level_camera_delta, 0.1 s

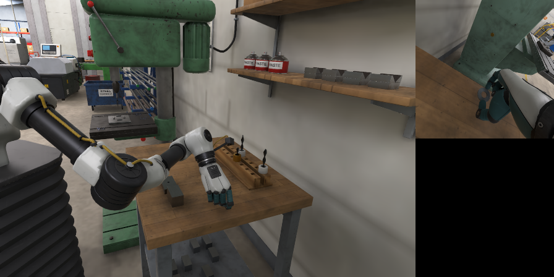R 62 461 650, 12 99 6, 41 0 -91, 18, tips 17 24 107, 17 69 108, 6 45 64, -10 41 58, -21 41 52. Camera 489, 1 34 94, 100 -3 0

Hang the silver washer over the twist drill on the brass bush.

R510471542500487500485t500502499i501495499m500500500r500500500l500500500
